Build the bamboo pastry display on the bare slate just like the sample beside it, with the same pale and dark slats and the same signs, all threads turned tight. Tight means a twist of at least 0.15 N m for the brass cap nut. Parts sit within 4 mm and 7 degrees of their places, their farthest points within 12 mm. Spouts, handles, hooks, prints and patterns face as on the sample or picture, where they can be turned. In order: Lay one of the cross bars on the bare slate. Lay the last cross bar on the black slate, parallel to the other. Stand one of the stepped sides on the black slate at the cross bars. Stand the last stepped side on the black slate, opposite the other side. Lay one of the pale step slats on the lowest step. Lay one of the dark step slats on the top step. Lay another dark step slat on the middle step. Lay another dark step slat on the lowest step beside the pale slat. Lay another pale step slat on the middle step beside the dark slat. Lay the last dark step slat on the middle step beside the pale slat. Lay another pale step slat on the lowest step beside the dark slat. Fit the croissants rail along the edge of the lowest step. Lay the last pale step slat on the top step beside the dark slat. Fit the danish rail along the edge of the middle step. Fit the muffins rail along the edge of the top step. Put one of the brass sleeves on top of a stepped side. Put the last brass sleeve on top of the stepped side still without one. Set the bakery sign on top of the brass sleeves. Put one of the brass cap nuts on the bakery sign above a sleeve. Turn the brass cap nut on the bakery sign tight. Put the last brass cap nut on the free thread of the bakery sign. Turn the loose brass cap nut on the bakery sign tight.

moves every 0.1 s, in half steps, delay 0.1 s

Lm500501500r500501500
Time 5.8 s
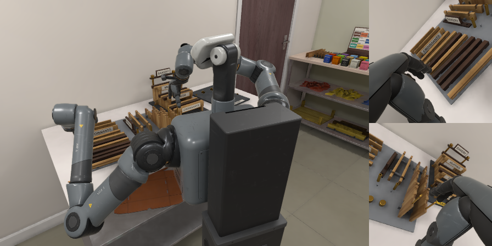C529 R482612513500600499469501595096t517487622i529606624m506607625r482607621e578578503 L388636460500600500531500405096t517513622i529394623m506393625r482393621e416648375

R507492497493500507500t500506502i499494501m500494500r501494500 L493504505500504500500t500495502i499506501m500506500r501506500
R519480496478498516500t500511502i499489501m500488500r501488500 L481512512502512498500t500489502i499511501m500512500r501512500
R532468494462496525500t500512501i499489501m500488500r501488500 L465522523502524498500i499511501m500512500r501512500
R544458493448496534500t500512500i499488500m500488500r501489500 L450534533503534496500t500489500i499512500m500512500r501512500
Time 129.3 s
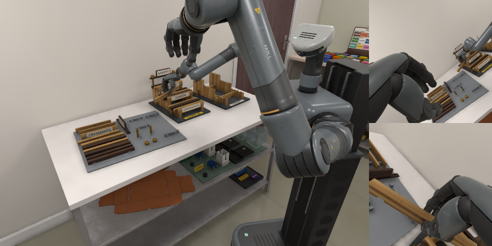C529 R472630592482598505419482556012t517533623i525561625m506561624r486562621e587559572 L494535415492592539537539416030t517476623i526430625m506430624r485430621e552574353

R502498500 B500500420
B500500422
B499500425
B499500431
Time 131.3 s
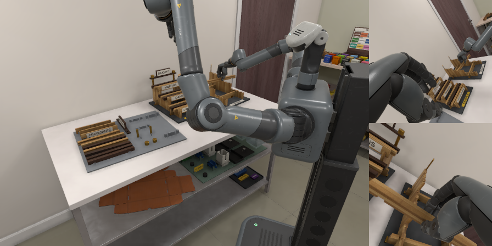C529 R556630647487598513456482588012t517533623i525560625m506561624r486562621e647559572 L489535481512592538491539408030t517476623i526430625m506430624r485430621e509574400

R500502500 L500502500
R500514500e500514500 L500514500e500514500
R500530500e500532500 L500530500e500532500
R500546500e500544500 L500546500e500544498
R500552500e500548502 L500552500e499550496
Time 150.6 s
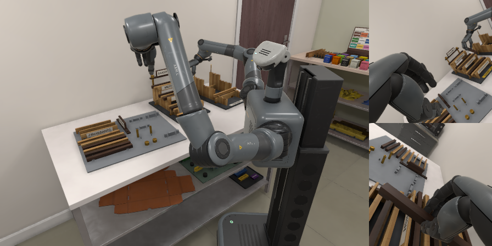C529 R498628639483598486409479465012t517532624i525560625m506560624r486558621e589585595 L465553452498592540522539411030t517476623i526430625m506430624r485430621e511591382

R516500513500512500500
R531498529500524498500
R553496552500542498500e544486483
R569496573502556498500e557492479
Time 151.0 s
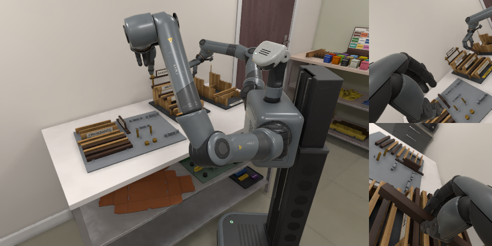C529 R502628642482598488406480473012t517532624i525560625m506560624r486558621e592583594 L465553452498592540522539411030t517476623i526430625m506430624r485430621e511591382

R574498587502562498500e555502483
R568500596500562498500e537508489
R557500599498560500500e515506497
R550500604500556498500
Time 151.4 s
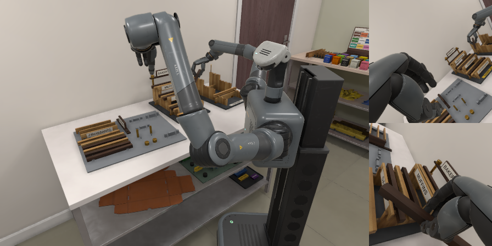C529 R515628658481598496402481510012t517532624i525560625m506560624r486558621e602583591 L465552452498592540522539411030t517476623i526430625m506430624r485430621e511591382

R541500610500552498500
R532502613500548498500
R526508612500544498500
R523514609500540498500
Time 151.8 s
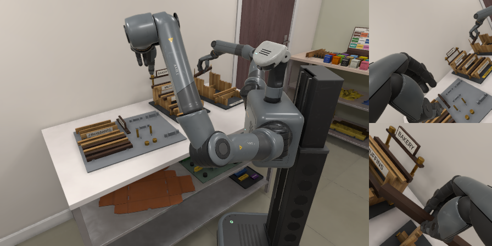C529 R526628684482598503416483552012t517532624i525560625m506560624r486558621e597584594 L465552452498592540522539411030t517476623i526430625m506430624r485430621e511591382

R520524594500534498500
R516534573500526498500
R510538543500516498500t501521493r500495498
R504534519500508498500
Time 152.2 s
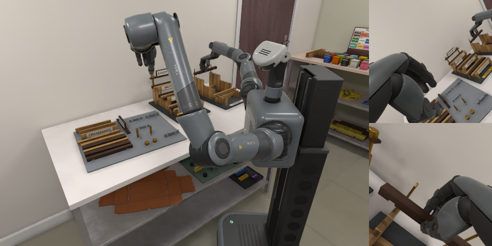C529 R530632704484599506432484571012t517532624i525560625m506560624r486558621e579593600 L465552452498592540522539411030t517476623i526430625m506430624r485430621e511591382

R503518507
R502506502
hold
hold
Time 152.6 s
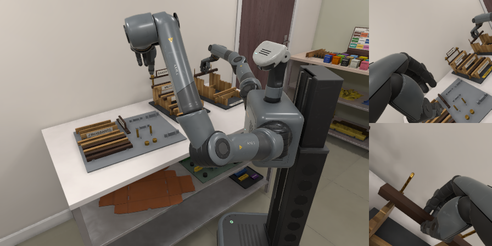C529 R531637707485599507434485574012t516532624i525560625m506560624r486557621e575597601 L465552452498592540522539411030t517476623i526430625m506430624r485430621e511591382

R498500500
hold
R489488502502498500500
R487488503502494500500e467526503
R500516500496494501500e463542503
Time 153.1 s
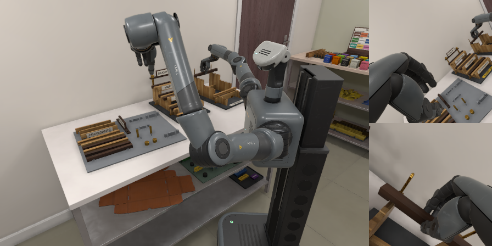C529 R530636707485599508434484573012t516532624i525560625m506560624r486557621e573597601 L465552452498592540522539411030t517476623i526430625m506430624r485430621e511591382

R511538498493496503500e476542505
R513538498493498503500e493532505
R508520502e500520500
R502510500e496510501
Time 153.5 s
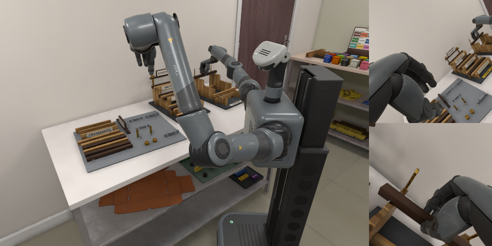C529 R530641707484599504431486571012t516532624i525560625m506560624r486557621e569605602 L465553452498592540522539411030t517476623i526430625m506430624r485430621e511591382

R500508500
hold
R500502500
hold
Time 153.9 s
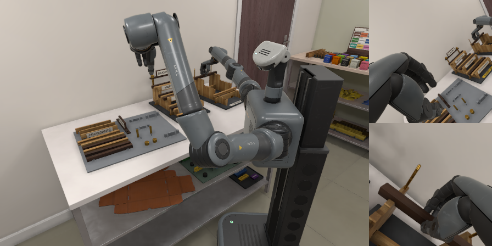C529 R530642707484599505431485571012t516532624i525561625m506560624r486558621e568606602 L465553452498592540522539411030t517476623i526430625m506430624r485430621e511591382

R502500500
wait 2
R500500500
Rt502520493i499488496m500498499
Rt501510497i500494498m500499499r500497499
Rt500499500i500501500m500499500r500501500
Rm500501500
Rt500498500i500501500m500502500r500502500
Rt500498500i500502500m500502500r500502500
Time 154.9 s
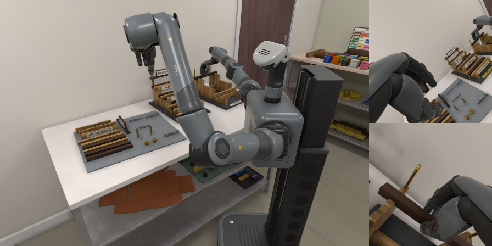C529 R531642707484599504431486571014t517531624i525562625m506561624r486559621e568606602 L465553452498592540522539411030t517476623i526430625m506430624r485430621e511591382

R500500500t500497500i500503500m500503500r500503500
hold
R498498500r500504500 L500500498
R496498499
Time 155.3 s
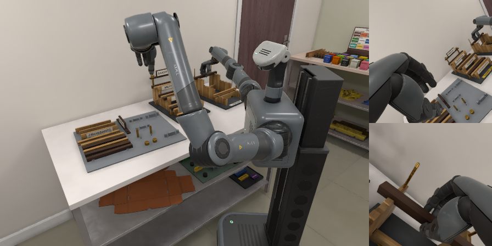C529 R531642707484599504431486571020t517528624i525565625m506564624r486562621e568606602 L465552452498592540522539411030t517476623i526430625m506430624r485430621e511591382

Rt500501500i500500499
R498490498
R498474498
R501468496t500501500i500499500e520502504
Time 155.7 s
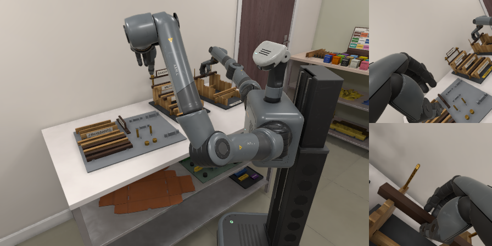C529 R530642707484599504431486571020t517528624i525565625m506565624r486565621e568606602 L465552452498592540522539411030t517476623i526430625m506430624r485430621e511591382

R503478495500498500500e542514503
R506484491502496500500e562514509
R501486486502494502500e558502504
R495490483500494502500e543494499
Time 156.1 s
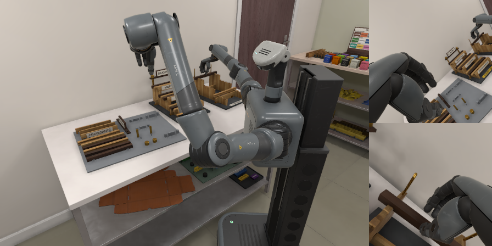C529 R530637706484599504430485570019t517529624i525565625m506565624r486565621e576607603 L465553452498592540522539411030t517476623i526430625m506430624r485430621e511591382

R495488483500494500500e531494500
R495492483500494500500e529492498
R497494485e527496499
R499492485500496500500
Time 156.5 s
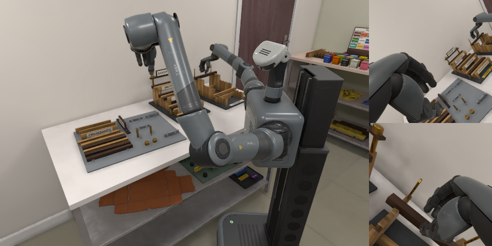C529 R529635702483599504427485567019t517529624i525564625m506565624r486565621e584606602 L465553452498592540522539411030t517476623i526430625m506430624r485430621e511591382

R499492485500494500500
R499492485500494500500 L500500500
R497492485500494500500
R497492475500492500500
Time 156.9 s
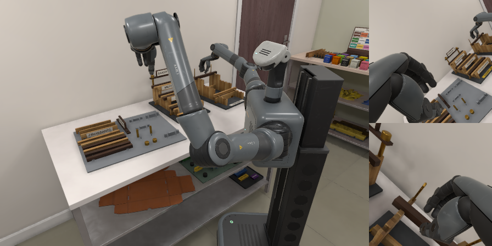C529 R529633699483599503425485564019t517529624i525564625m506565624r486565621e589606602 L465552452498592540522539411030t517476623i526430625m506430624r485430621e511591382

R493494445500482502500
R489492414500472502500
R487494393502464502500
R479498381502458502500
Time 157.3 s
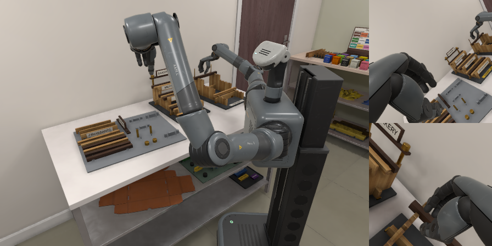C529 R527632687482598501417484554019t517529624i525564625m506565624r486565621e599613601 L465553452498592540522539411030t517476623i526430625m506430624r485430621e511591382

R470504377500452500500
R461508380500446500500
R450510384500440502500
R439510388497436504500e483508505
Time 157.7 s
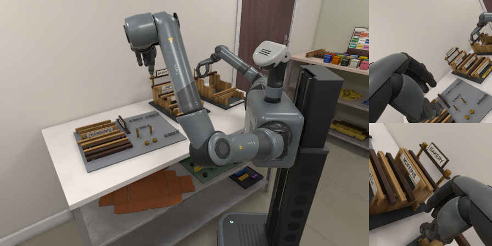C529 R522632662482598497404483523019t517529624i525564625m506565624r486565621e608623599 L465552452498592540522539411030t517476623i526430625m506430624r485430621e511591382

R433510400498436502500
R431508417500440502500
R443506437498452502500
R462504457498466502500
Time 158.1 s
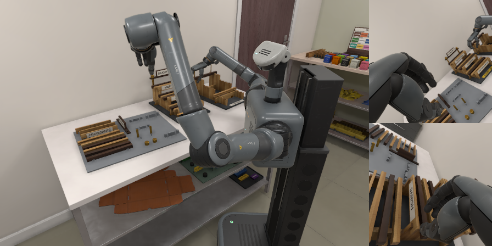C529 R509634641483598489404481478019t517529624i525564625m506565624r486565621e602623600 L465552452498592540522539411030t517476623i526430625m506430624r485430621e511591382

R480502478498482502500
hold
hold
hold
